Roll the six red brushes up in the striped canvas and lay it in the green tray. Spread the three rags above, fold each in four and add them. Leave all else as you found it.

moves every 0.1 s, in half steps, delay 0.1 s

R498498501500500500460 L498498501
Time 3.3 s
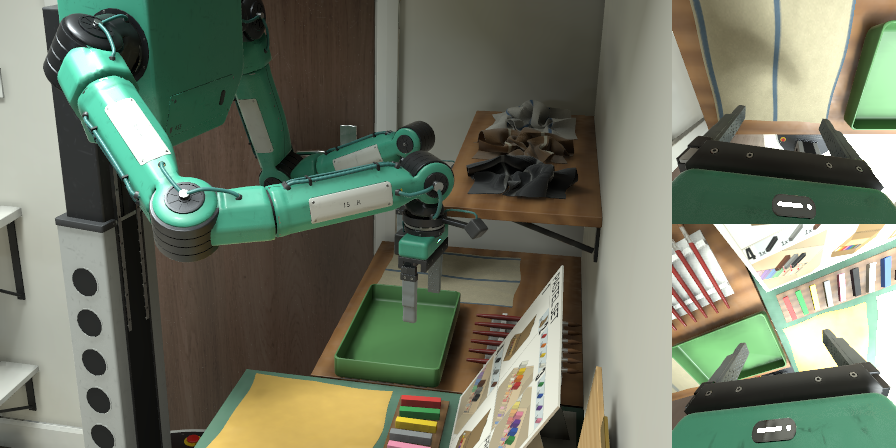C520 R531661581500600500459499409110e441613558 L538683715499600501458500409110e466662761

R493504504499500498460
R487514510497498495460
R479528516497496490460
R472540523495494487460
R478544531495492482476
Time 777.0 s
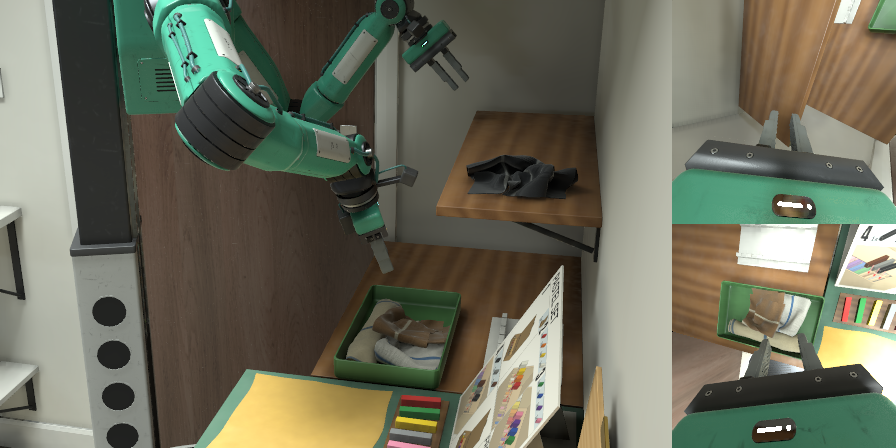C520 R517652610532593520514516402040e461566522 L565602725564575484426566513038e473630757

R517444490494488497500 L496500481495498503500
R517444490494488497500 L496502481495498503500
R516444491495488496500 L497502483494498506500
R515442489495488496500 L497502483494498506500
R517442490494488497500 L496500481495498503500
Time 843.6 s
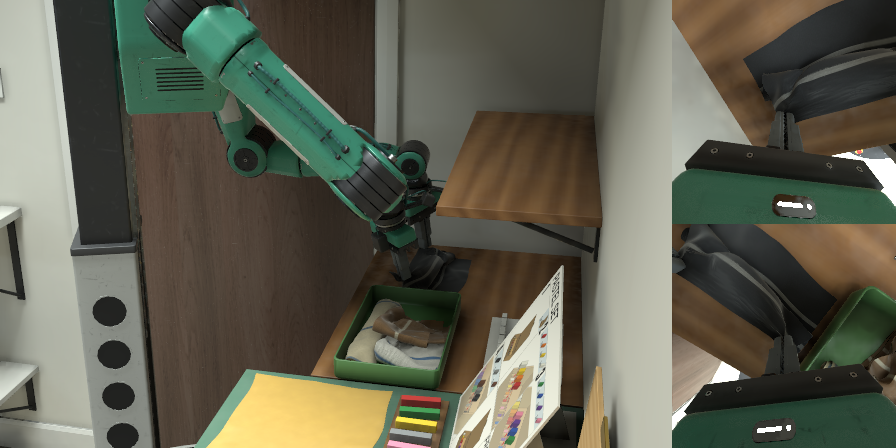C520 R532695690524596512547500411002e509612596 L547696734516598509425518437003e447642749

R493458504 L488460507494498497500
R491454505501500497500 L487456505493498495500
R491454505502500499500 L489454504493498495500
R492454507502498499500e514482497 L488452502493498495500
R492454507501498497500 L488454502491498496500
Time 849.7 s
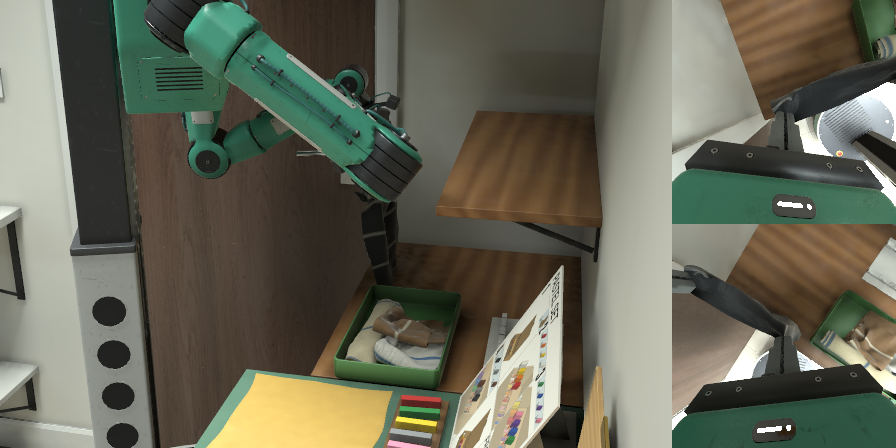C520 R514655698534592519549500413002e514606597 L522657741531595494432518429003e423645756

R518522495 L516522496
R522522494 L523522492
R521522493 L523520492501500502500
R521520493 L522520494e524500489
R521520493 L524520493499502503500e524500489
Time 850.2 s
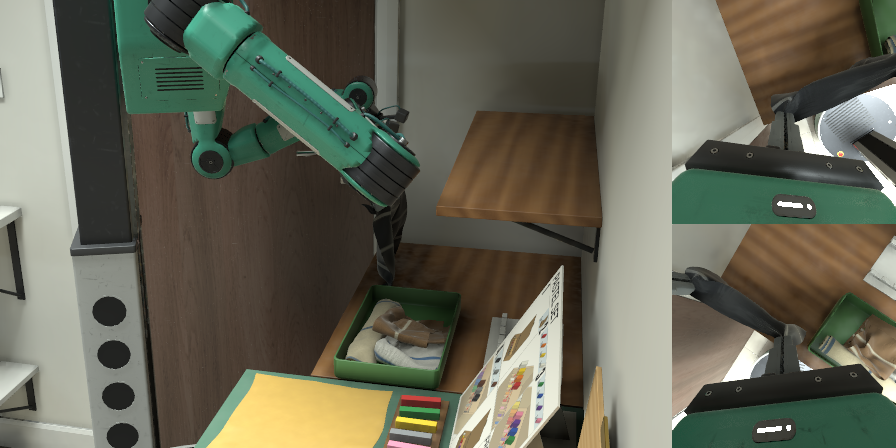C520 R520661697534592519549500413002e513606594 L528663740529596495431517429003e427645754

R521520493 L523520492
R521520493 L523520492
R522520494e502494496 L524520493
R522520494 L522518494500502500500
R522520494 L522520494501502502500
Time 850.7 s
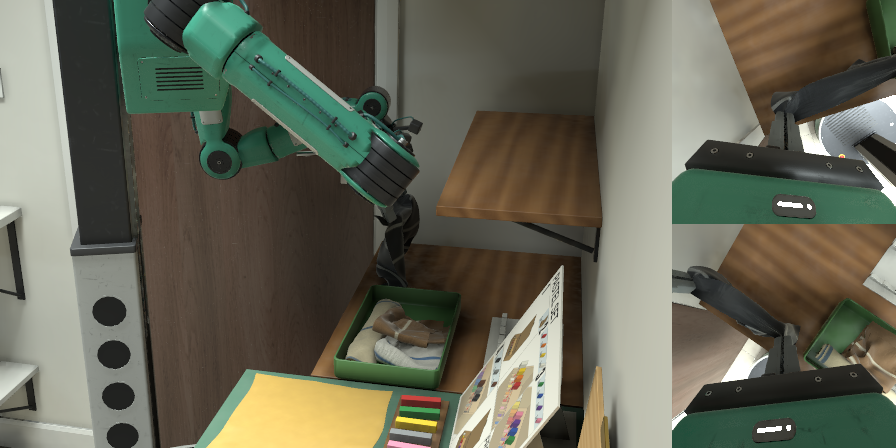C520 R526667695534592519549500413002e513605593 L535669738527596494430516430003e432645753

R521520493 L524520493
R521520493 L524518493499500503500
R521520493 L524518493
R522520494 L524520493
R522520494 L521522493500502500500
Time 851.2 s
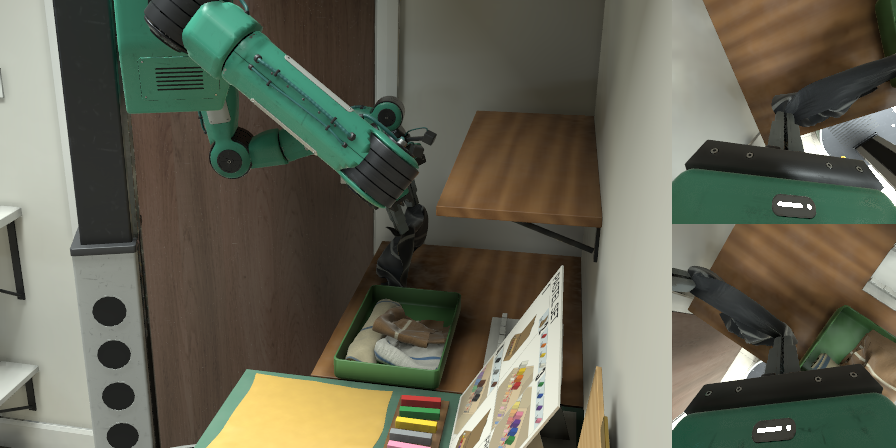C520 R532673693534592519549500413002e513606591 L541675737526596494429514431003e438644752

R520522495 L519522494
R519522494 L522520494503502501500
R519522494 L522520494
R521522493 L520522495
R518516495 L516518496
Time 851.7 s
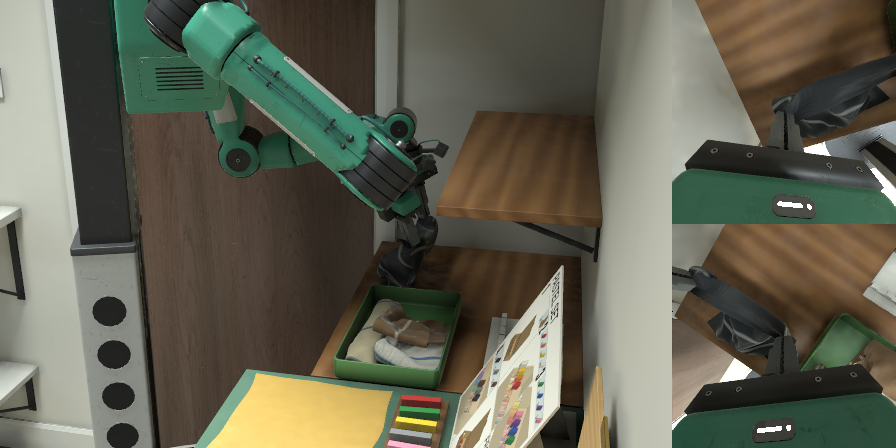C520 R538679692534592519549500413002e512606591 L547681735525597495428514432003e443643751

R510510497 L511510496
R503504498e506496503 L503504498
R500500500 L500500500
hold
hold
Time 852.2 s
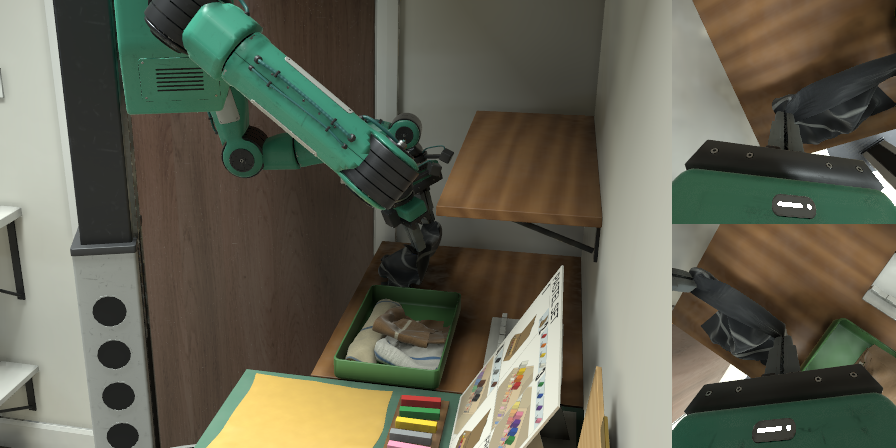C520 R540681692534592519549500413002e513606591 L549683735525597495428515432003e444643750

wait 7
R505500497501502497500 L506498499497502499500
R513500495503502494500 L514498497495502496500
R526498492506502490500 L525498495491502492500
R533498490507504489500 L532498491489502488500
R537498488506504487500 L536498491488502486500
